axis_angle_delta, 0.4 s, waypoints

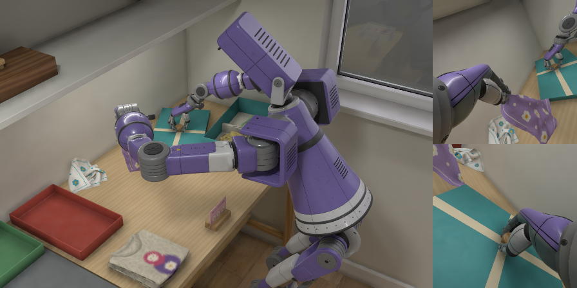R 671 -280 40, 0 4 -100, 92 40 2, 16, tips 16 34 123, 21 62 124, 5 68 124, -12 62 122. L 662 75 249, 25 -23 -94, -69 64 -34, 0, tips 14 -49 122, 23 -57 127, 4 -42 123, -13 -47 122. Base. Camera -444 1368 1281, 41 -73 -55, -87 -49 0

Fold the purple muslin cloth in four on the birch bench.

right position: -0.1 -0.1 -0.5; rotation: 0.23 -0.97 -0.05 0.2; gripper: 0.1; thumb: 0.1 2.1 -0.8; index: 0.0 -1.5 -0.6; middle: 0.0 -1.2 -0.5; ring: 0.0 0.0 0.0
left position: 0.0 0.2 1.3; rotation: -0.38 0.91 -0.19 0.1; gripper: 0.0; thumb: 0.5 -2.7 -1.6; index: -0.4 2.5 -1.1; middle: 0.1 0.5 -0.3
base: 0.0 0.0 0.0
